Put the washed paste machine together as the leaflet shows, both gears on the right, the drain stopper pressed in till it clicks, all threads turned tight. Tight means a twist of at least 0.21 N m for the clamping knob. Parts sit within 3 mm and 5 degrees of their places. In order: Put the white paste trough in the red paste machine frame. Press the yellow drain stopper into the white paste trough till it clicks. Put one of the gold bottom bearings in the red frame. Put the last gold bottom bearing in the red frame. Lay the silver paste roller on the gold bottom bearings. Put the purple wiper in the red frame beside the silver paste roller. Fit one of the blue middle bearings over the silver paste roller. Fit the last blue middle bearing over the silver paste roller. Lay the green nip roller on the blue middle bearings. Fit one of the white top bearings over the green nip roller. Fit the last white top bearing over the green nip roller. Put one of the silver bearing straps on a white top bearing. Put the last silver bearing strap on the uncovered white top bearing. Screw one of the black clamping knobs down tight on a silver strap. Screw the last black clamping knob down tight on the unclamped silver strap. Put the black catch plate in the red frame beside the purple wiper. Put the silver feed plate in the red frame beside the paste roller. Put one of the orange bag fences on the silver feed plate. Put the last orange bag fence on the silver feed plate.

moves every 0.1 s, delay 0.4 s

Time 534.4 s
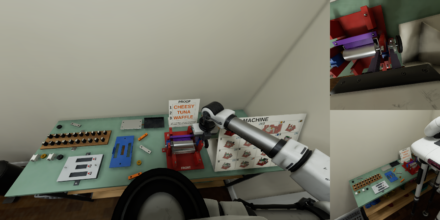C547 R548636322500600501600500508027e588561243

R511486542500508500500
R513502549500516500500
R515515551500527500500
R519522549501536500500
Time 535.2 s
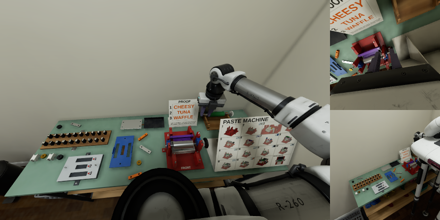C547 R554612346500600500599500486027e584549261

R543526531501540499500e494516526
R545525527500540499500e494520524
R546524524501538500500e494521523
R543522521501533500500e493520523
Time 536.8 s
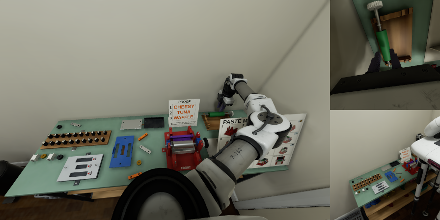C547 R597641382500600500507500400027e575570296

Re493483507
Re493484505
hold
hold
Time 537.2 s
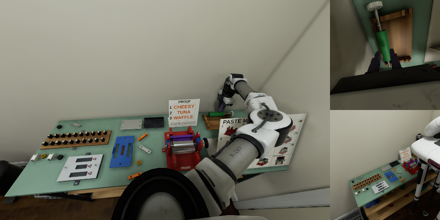C547 R597641382500600500507500400027e574566296

hold
R500501500500501500528
R501505499
R501510499
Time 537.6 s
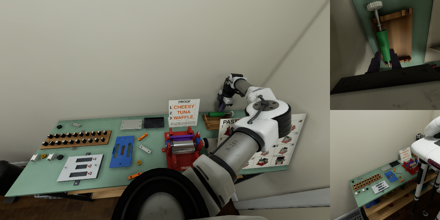C547 R597641382500600500507500400027e572560298

R501516499
R501520500
R501522500
R500521500
R500518500
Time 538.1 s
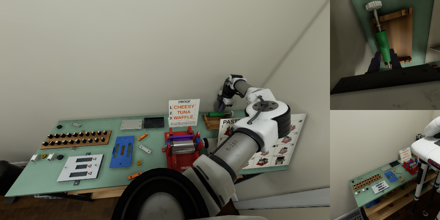C547 R597643382500600500506500400027e572561298

R500516500
R500512500
R500510500
R500505500
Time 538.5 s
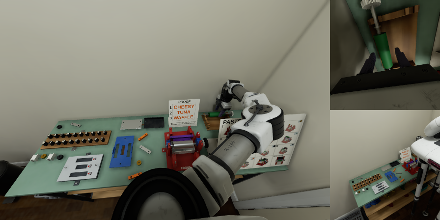C547 R597652381500600500506500400055e572566299

R500502500
hold
hold
R500500500501500500470
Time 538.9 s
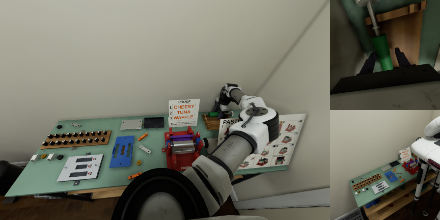C547 R597657381500600500506500400055e572569300

hold
R500499500500500500500
hold
hold
hold
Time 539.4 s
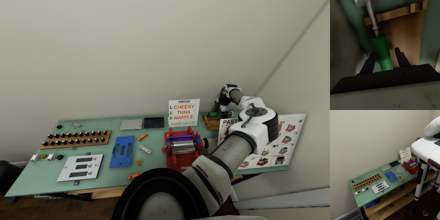C547 R597658381500600500506500400055e572570300

hold
hold
R500495500
R500486500
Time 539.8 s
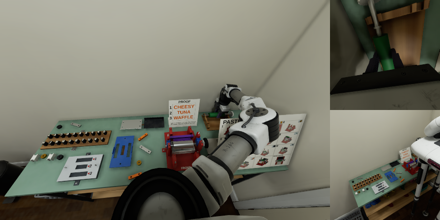C547 R597658382500600500506500400034e572570300

R498479497
R492479493
R483480485
R472481476
R464480467e512469465
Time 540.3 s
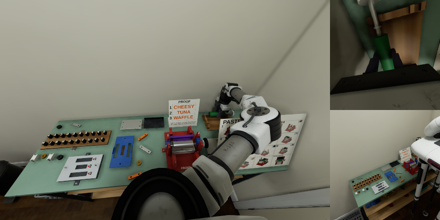C547 R597654381500600500506500400034e572568299

R458479462e513475461
R457478461e513483459
R456477461499499501500e512489460
R456477460e512497461
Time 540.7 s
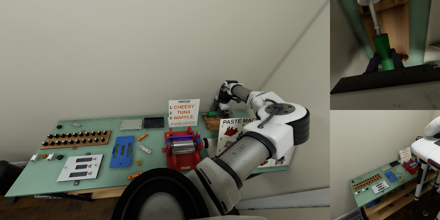C547 R589647374501600501506501400034e575558292

R455477460e512503462
R455478461500499500500e509504467
R456478461e507504470
R456478461e503497474
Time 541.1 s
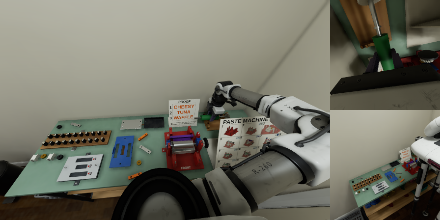C547 R571638358500600500507500400034e580549275

R455479460e504503477
R456483461e503504482
R458489462
R463499467
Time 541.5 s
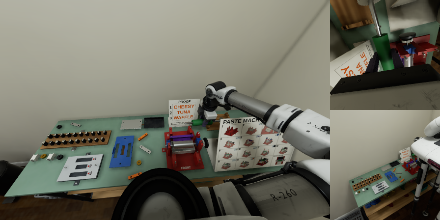C547 R553628342501600501508501400034e584550261

R470510474
R481521484
R491530493
R497530498
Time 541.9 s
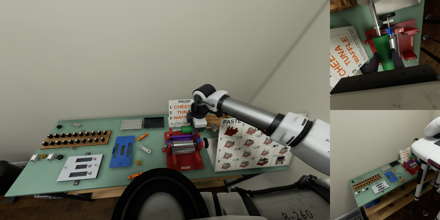C547 R535622326501600501508501400034e585549253

R499524500
R500515500
hold
hold
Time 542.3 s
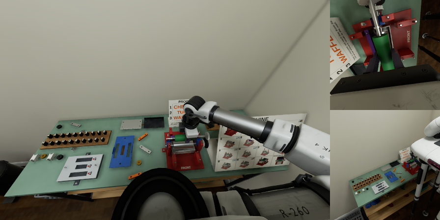C547 R528632320500600500508500400034e585550254

hold
hold
hold
R500499501500500499500
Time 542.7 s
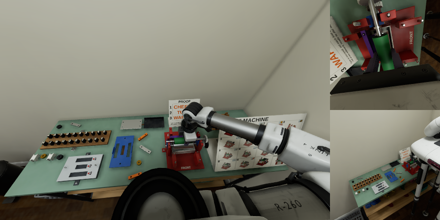C547 R528638320500600500508500400034e586554256

R500500502
R500501502499500499500
R500503501
R500504500
R500505499
R500504499
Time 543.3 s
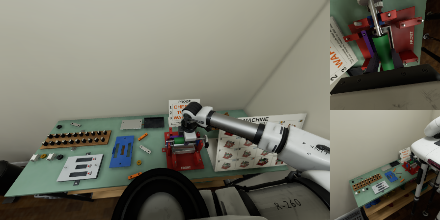C547 R528638321501600500508500400034e586554257

R500504500
R500504500
R500504500
hold
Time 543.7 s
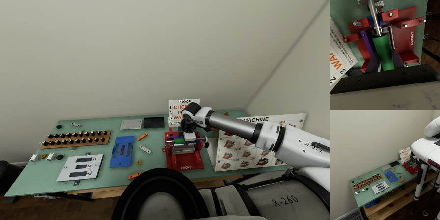C547 R528640321502600499508499400034e586554258

R500499500500500500500
hold
hold
hold
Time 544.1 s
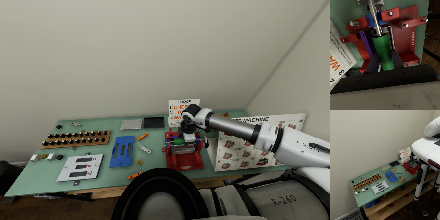C547 R528641321501600499508499400034e586556258

hold
hold
R500500500500500499513
hold
hold
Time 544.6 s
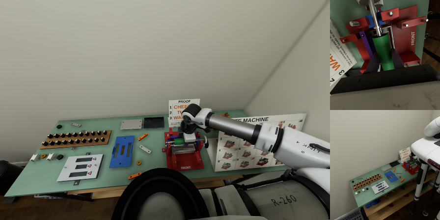C547 R528641321501600499508499400034e586555258

hold
hold
R500493500
R500482500
R497474500
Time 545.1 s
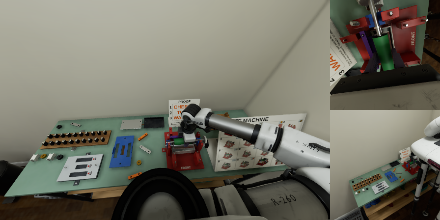C547 R528641321501600499508499400045e586555258

R491473501500499500500
R476478504500497500500
R459486507500494500500
R446493510500488500500
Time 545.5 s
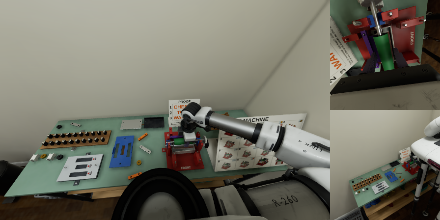C547 R528638321502600499508499400047e585553258

R440497511500483500500
R438500511500480500500
R437502510500478500500e469506566
R437504510500477501500
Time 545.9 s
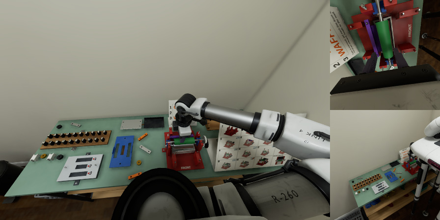C547 R519629322502600500512500401047e583548265

R437504509500477501500
R437503507500477501500
R437503504500478500500
R437504502500478500500
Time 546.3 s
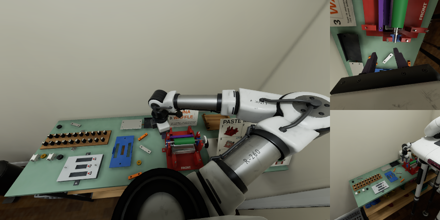C547 R494628327503600500538499408047e572548292

R437504499500477501500
R437503495500477501500
R437503493500478501500e441512529
R437503490500478500500e440513525
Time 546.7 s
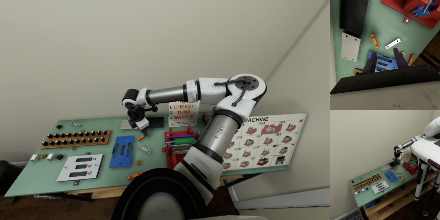C547 R467630330502600500566499425047e553550315

R438504488500477500500
R439503485500477500500
R439503483500478501500
R439503482500478501500
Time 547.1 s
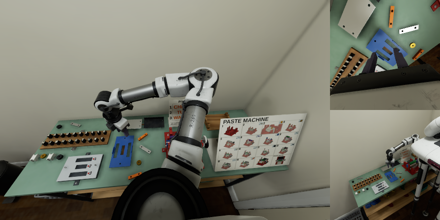C547 R441631329502600500587499450047e528554329

R440504482500477501500
R442505482500480501500
R446506483500484501500
R454507486500489500500
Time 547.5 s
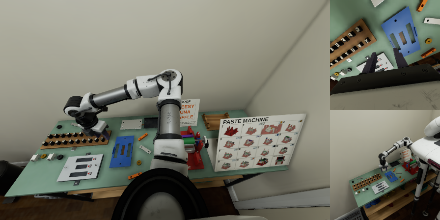C547 R416633323502600500598498481047e502559336

R463509489500493500500
R476512494
R489515497500499501500
R498512500
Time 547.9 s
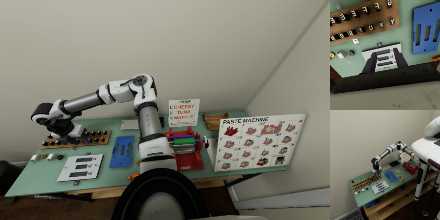C547 R392635315501600500600499510047e478563334

hold
hold
hold
hold
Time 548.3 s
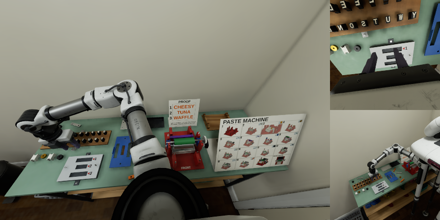C547 R381640312502600500599498516047e467567331

B500504500
B500509500
B500515500
B499521500
B499526500
